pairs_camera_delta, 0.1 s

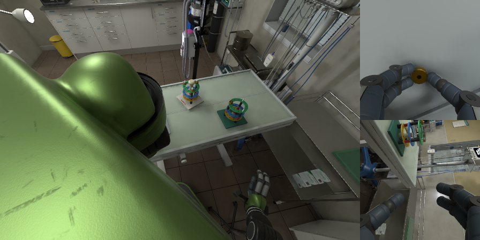R 341 251 571, 46 -64 62, 8 -67 -74, 49, tips 0 -34 145, 12 33 146, -12 33 146. L -313 -72 986, -1 57 82, 37 -76 53, 18, tips 0 19 146, 12 -17 147, -12 -16 147. Base. Head 52 57. Camera 812, 0 -55 -84

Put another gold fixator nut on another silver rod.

R: position x=+0 y=+0 z=+0 thumb thumb_x=+0 thumb_y=+0 thumb_z=+0 index index_x=+0 index_y=+0 index_z=+0 middle middle_x=+0 middle_y=+0 middle_z=+0 | L: position x=+0 y=+0 z=+1 rotation rx=-0.1 ry=+0.0 rz=+0.0 grip=-17 thumb thumb_x=+0 thumb_y=-7 thumb_z=-3 index index_x=+0 index_y=+5 index_z=-2 middle middle_x=+0 middle_y=+4 middle_z=-2 | base forward=+0 left=+0 turn_left=+0.0
